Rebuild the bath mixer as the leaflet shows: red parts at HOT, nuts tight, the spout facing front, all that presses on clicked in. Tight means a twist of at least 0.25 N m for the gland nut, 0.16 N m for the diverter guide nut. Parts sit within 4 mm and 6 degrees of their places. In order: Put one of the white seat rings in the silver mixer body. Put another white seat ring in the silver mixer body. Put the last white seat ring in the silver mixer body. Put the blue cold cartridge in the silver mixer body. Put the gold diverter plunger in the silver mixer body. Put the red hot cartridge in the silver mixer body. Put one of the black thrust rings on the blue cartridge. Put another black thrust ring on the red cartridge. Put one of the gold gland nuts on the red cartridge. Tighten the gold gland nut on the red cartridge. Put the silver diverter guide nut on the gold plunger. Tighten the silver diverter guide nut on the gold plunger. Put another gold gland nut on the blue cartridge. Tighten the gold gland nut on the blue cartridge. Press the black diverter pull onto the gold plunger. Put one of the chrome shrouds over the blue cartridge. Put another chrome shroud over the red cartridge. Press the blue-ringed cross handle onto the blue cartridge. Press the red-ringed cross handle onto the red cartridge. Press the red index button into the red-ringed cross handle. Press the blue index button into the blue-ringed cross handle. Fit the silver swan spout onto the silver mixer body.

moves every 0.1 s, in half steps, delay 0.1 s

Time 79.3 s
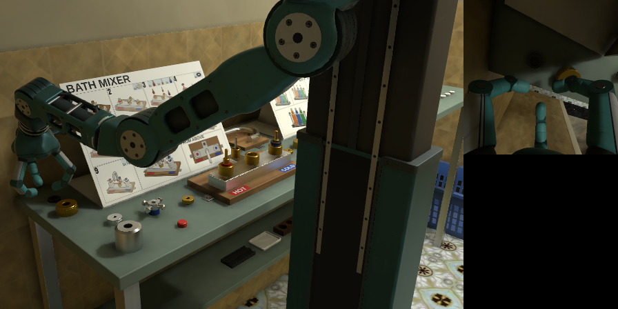C522 R396617487500600500561500421040t500472636i524514636m476514636e465565443

R506524548
R506520531
R504510518
R502506510
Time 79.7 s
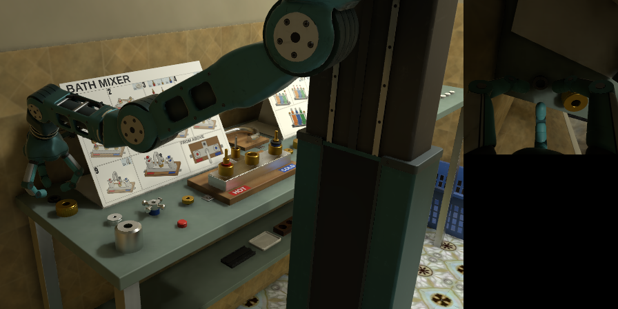C522 R397622495500600500561500421040t500472636i524514636m476514636e465562447

hold
hold
hold
R500504500500496500500
R500508500500490500500
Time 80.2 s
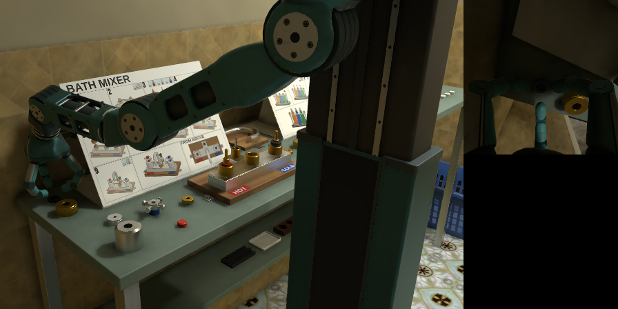C522 R397622496500600500561500421040t500472636i524514636m476514636e465561448

R500514502500488500500
R500520502500490500500
R498520500
R500518500
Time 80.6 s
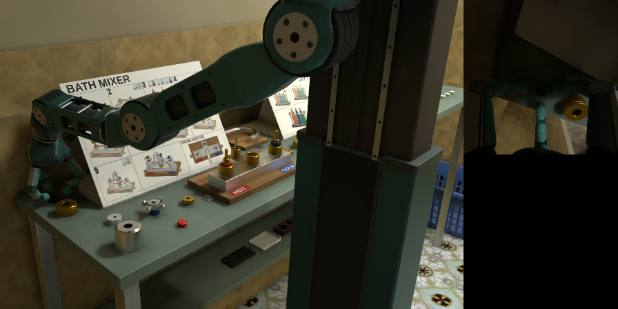C522 R397625496500600500567500426040t500472636i524514636m476514636e465561448

R500510500
hold
hold
hold
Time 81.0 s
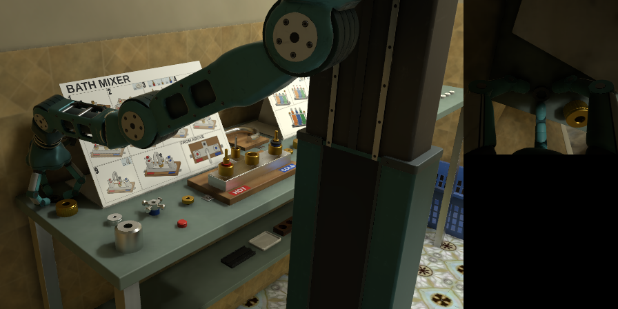C522 R397627496500600500567500426040t500472636i524514636m476514636e465561448

Rt500506500i496498500m504498500
hold
Ri496498500m504498500
Rt500503500i496498500m504498500
Ri496498500m504498500
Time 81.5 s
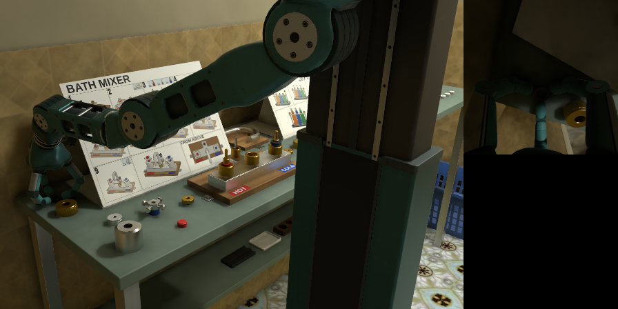C522 R397627496500600500567500426030t500477636i521512636m479512636e465561448

Rt500502500i496498500m504498500
Rt500503500i496498500m504498500
Rt500504500i501500500m499500500
Rt500500499i498499498m502499498
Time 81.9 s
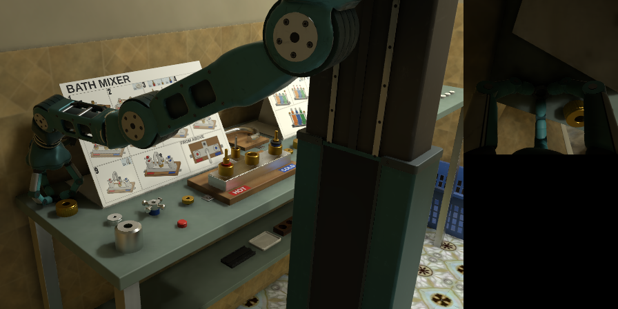C522 R397627496500600500567500426024t500480637i518510637m482510637e465561448

Rt500501498i495497496m505497496
R500494500
R500482500t500502499i495497498m505497498
R495460493
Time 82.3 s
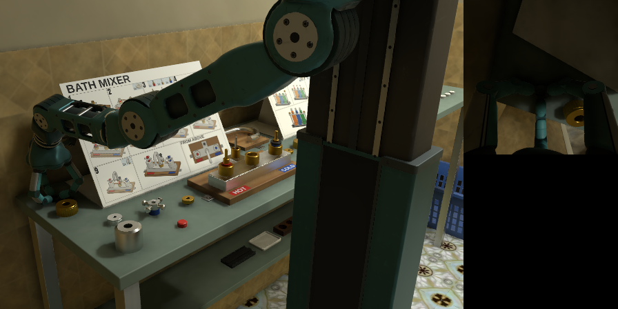C522 R397626496500600500567500426024t500479636i517510636m483510636e465561448

R488440482
R480434469
R476444460
R476440464
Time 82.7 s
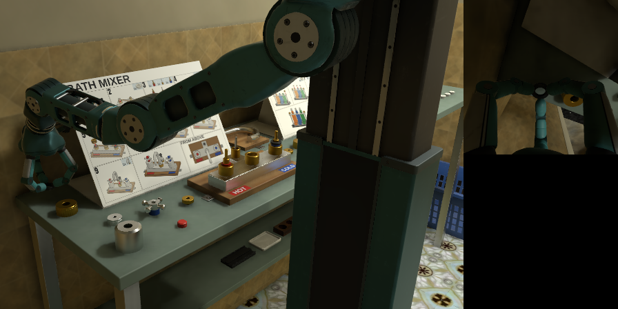C522 R394615492500600500567501426023t500479636i517510636m483510636e463561445

R488420480
R497398495
R500388500
R502388502
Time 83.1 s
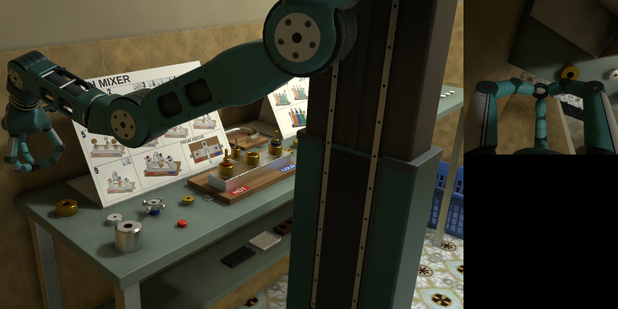C522 R391597488499600500567501426023t500479636i517510636m483510636e460556445

R506396501
R527416505500506498500
R559444511500512498500
R589476517498518498500
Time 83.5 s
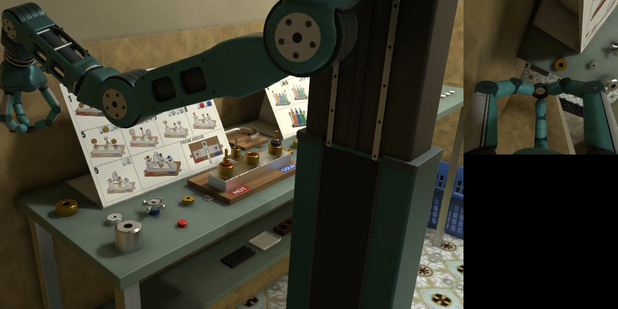C522 R395577488500600500565501424023t500479636i517510636m483510636e459552447

R606500521498522500500
R613516522500524498500
R613524522500524498500
R611528523500524498500
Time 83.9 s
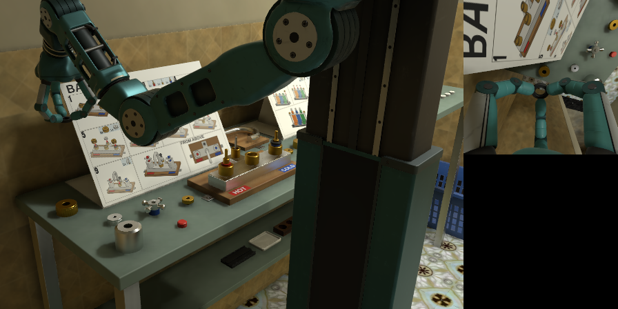C522 R417577493499600500552501415023t500479636i517510636m483510636e469565450

R613530522500524498500
R615528522500524498500
R615528522500524498500
R613528522498524498500
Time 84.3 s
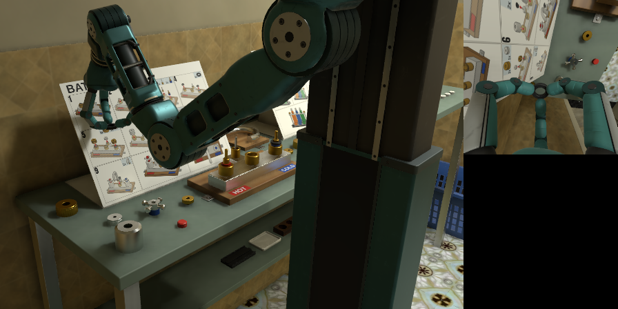C522 R440582497499600500537501407023t500479636i517510636m483510636e481576452

R610526521498524498500
R611526523500522498500
R610526521500522498500
R612526520500524498500
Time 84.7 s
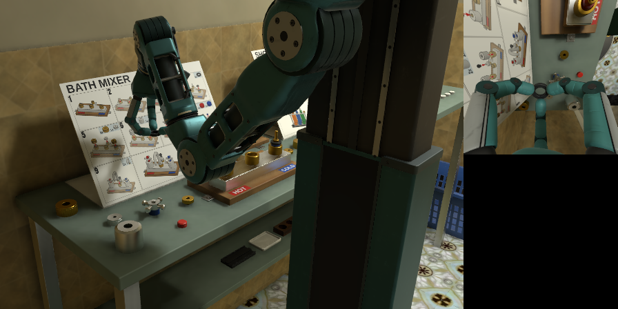C522 R464588502499600500520500402023t500479636i517510636m483510636e494583453

R610526521500524500500
R604524522500522500500
R596522520500520498500
R578518515500516498500
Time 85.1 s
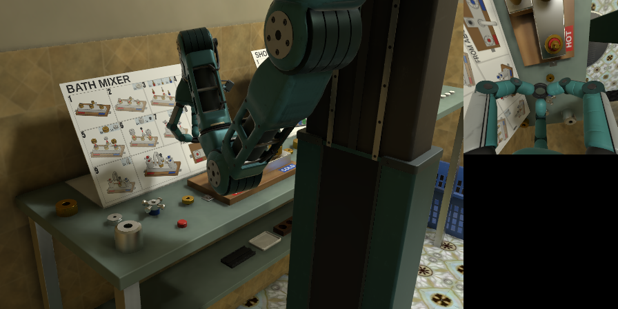C522 R486593506499600500504500400023t500479636i517510636m483510636e507588453

R562514512500512498500
R540508508502508500500t500503498i497497498m503497498
R523506504502506500500
R511502502
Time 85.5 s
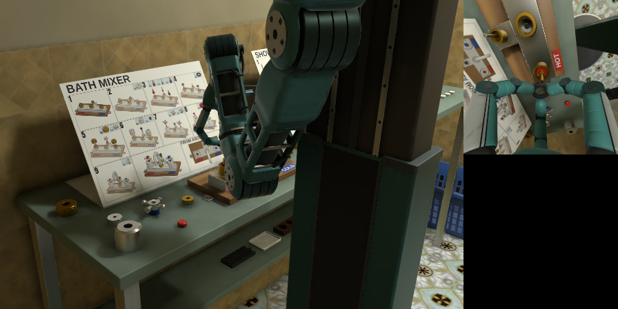C522 R498596508499600500496500400023t500479636i517510636m483510636e512590452

R504500501
R502500502500500498500i497497498m503497498
Ri497497498m503497498
Ri497497498m503497498
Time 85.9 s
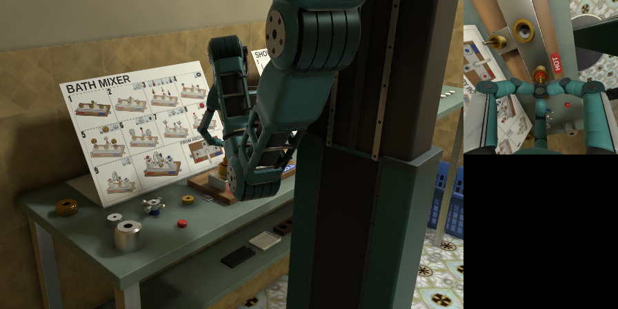C522 R499596509500600500495500400023t500479636i517510636m483510636e512590452

Ri497497498m503497498
Ri497497498m503497498
R500506500i497497498m503497498
R500516500i497497498m503497498
R500528500i497497498m503497498
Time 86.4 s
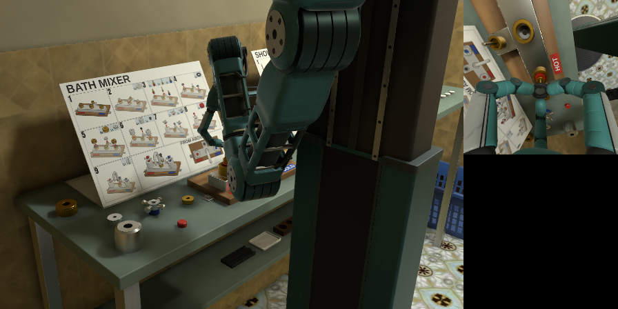C522 R499597509500600500495500400023t500479636i517510636m483510636e512590451

R500536500i497497498m503497498
R500538500i497497498m503497498
R500534500i497497498m503497498
R500526500i497497498m503497498
